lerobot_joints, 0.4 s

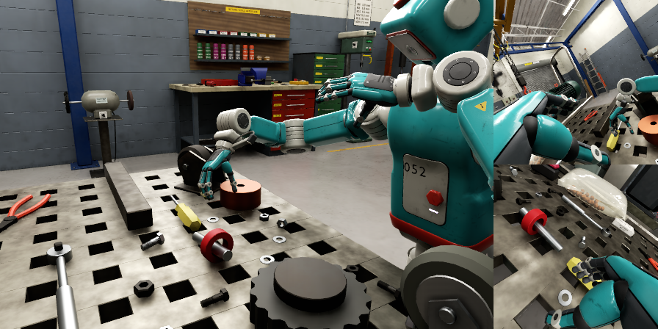R joints 45 63 -21 96 83 -71 15, 396 -243 66, -10 36 -93, 99 14 -5, 49, tips 10 1 82, 14 60 83, 3 60 83, -8 61 81, -18 61 71. L joints 73 33 -30 138 67 -65 53, 289 -28 256, 8 -73 -68, -62 49 -61, 60, tips 10 4 82, 14 -65 83, 2 -66 83, -8 -67 81, -19 -66 69. Torso joints 223. Camera 669 370 315, -46 -85 -27, -88 47 1
{"right_j1.pos": 44.6, "right_j2.pos": 63.4, "right_j3.pos": -20.9, "right_j4.pos": 95.6, "right_j5.pos": 83.3, "right_j6.pos": -71.4, "right_j7.pos": 14.8, "right_grip.pos": 77, "right_thumb_x.pos": 9.6, "right_thumb_y.pos": 1.0, "right_thumb_z.pos": 82.3, "right_index_x.pos": 13.5, "right_index_y.pos": 59.9, "right_index_z.pos": 82.9, "right_middle_x.pos": 2.7, "right_middle_y.pos": 60.2, "right_middle_z.pos": 82.9, "right_ring_x.pos": -8.1, "right_ring_y.pos": 60.8, "right_ring_z.pos": 80.6, "right_little_x.pos": -18.5, "right_little_y.pos": 61.5, "right_little_z.pos": 71.2, "left_j1.pos": 72.7, "left_j2.pos": 32.8, "left_j3.pos": -30.5, "left_j4.pos": 138.2, "left_j5.pos": 67.4, "left_j6.pos": -65.0, "left_j7.pos": 53.2, "left_grip.pos": 95, "left_thumb_x.pos": 10.1, "left_thumb_y.pos": 4.3, "left_thumb_z.pos": 82.3, "left_index_x.pos": 13.6, "left_index_y.pos": -65.1, "left_index_z.pos": 83.4, "left_middle_x.pos": 2.5, "left_middle_y.pos": -66.4, "left_middle_z.pos": 83.0, "left_ring_x.pos": -8.1, "left_ring_y.pos": -66.8, "left_ring_z.pos": 80.5, "left_little_x.pos": -18.7, "left_little_y.pos": -66.0, "left_little_z.pos": 69.0, "t1.pos": 222.9}

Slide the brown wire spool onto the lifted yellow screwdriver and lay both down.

{"right_j1.pos": 28.5, "right_j2.pos": 79.4, "right_j3.pos": -14.0, "right_j4.pos": 104.8, "right_j5.pos": 85.2, "right_j6.pos": -61.3, "right_j7.pos": 13.3, "right_grip.pos": 78, "right_thumb_x.pos": 9.7, "right_thumb_y.pos": 1.7, "right_thumb_z.pos": 82.3, "right_index_x.pos": 13.5, "right_index_y.pos": 60.0, "right_index_z.pos": 82.9, "right_middle_x.pos": 2.7, "right_middle_y.pos": 61.0, "right_middle_z.pos": 82.8, "right_ring_x.pos": -8.1, "right_ring_y.pos": 61.0, "right_ring_z.pos": 80.6, "right_little_x.pos": -18.4, "right_little_y.pos": 61.5, "right_little_z.pos": 71.2, "left_j1.pos": 76.8, "left_j2.pos": 28.1, "left_j3.pos": -36.1, "left_j4.pos": 136.6, "left_j5.pos": 69.3, "left_j6.pos": -61.9, "left_j7.pos": 38.8, "left_grip.pos": 95, "left_thumb_x.pos": 10.2, "left_thumb_y.pos": 4.4, "left_thumb_z.pos": 82.4, "left_index_x.pos": 13.7, "left_index_y.pos": -65.8, "left_index_z.pos": 83.2, "left_middle_x.pos": 2.5, "left_middle_y.pos": -66.5, "left_middle_z.pos": 83.0, "left_ring_x.pos": -8.2, "left_ring_y.pos": -66.8, "left_ring_z.pos": 80.5, "left_little_x.pos": -17.9, "left_little_y.pos": -66.5, "left_little_z.pos": 68.7, "t1.pos": 222.9}
